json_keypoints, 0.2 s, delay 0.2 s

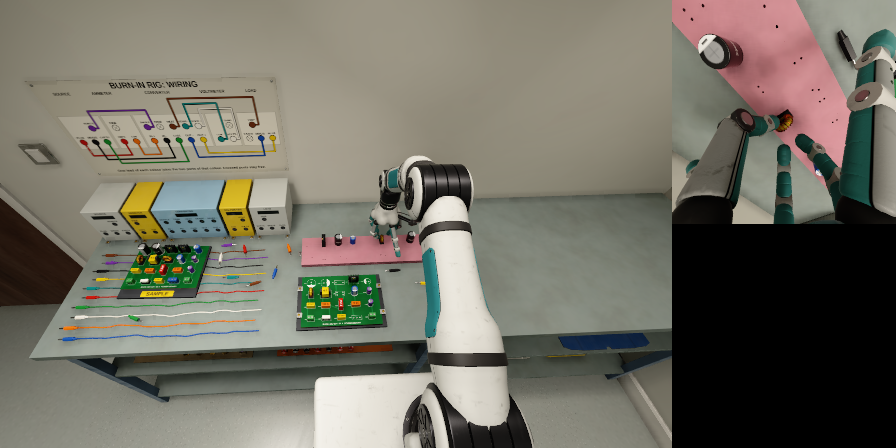R 717 -21 71, 0 0 -100, 0 100 0, 29, tips 0 -23 147, 111 -36 131, 13 19 147, -13 18 147, -109 -35 133. Base. Camera 22 184 921, 66 -3 -75, -4 -100 0
{"arm": {"points": [717.1, -21.5, 190.7, 717.0, -46.1, 70.6, 716.8, 3.3, 70.7], "thumb": [0.0, -22.7, 146.9], "index": [111.1, -36.2, 130.8], "middle": [13.4, 18.5, 147.1], "ring": [-13.2, 18.2, 146.6], "little": [-109.1, -35.4, 132.6]}, "base": [0.0, 0.0, 0.000]}

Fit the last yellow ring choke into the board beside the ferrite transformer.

{"arm": {"points": [717.5, -21.3, 168.3, 717.4, -45.4, 48.2, 717.2, 3.2, 48.3], "thumb": [0.0, -21.6, 146.9], "index": [112.7, -37.0, 129.2], "middle": [12.3, 17.5, 147.1], "ring": [-13.4, 18.0, 146.1], "little": [-113.6, -36.7, 128.1]}, "base": [0.0, 0.1, 0.000]}
